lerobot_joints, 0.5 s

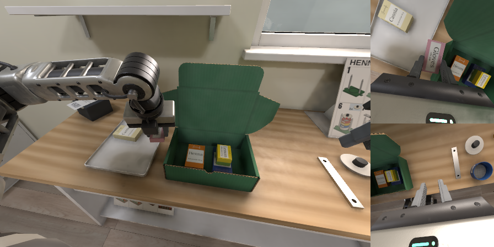R joints 88 57 -57 124 -91 104 54, 403 -208 212, 37 7 -93, 20 -98 0, 30. L joints 93 57 -83 133 -104 99 98, 383 216 118, 34 15 -93, 39 -92 -1, 40. Torso joints 274. Base. Head 20 39. Camera 121 30 399, 73 27 -62, 35 -94 0
{"right_j1.pos": 88.5, "right_j2.pos": 56.6, "right_j3.pos": -57.4, "right_j4.pos": 124.4, "right_j5.pos": -91.4, "right_j6.pos": 103.8, "right_j7.pos": 53.5, "right_grip.pos": 27, "left_j1.pos": 93.5, "left_j2.pos": 56.5, "left_j3.pos": -83.5, "left_j4.pos": 133.3, "left_j5.pos": -103.6, "left_j6.pos": 99.3, "left_j7.pos": 97.5, "left_grip.pos": 37, "t1.pos": 274.5, "forward.pos": 0.0, "left.pos": 0.0, "turn_left.pos": 0.0, "pan.pos": 20.4, "tilt.pos": 38.6}

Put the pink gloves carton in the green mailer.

{"right_j1.pos": 88.5, "right_j2.pos": 56.5, "right_j3.pos": -57.4, "right_j4.pos": 124.4, "right_j5.pos": -91.4, "right_j6.pos": 103.8, "right_j7.pos": 53.6, "right_grip.pos": 27, "left_j1.pos": 90.7, "left_j2.pos": 35.8, "left_j3.pos": -85.2, "left_j4.pos": 125.8, "left_j5.pos": -107.6, "left_j6.pos": 97.8, "left_j7.pos": 99.9, "left_grip.pos": 28, "t1.pos": 274.4, "forward.pos": 0.0, "left.pos": 0.0, "turn_left.pos": 0.0, "pan.pos": 20.4, "tilt.pos": 38.6}
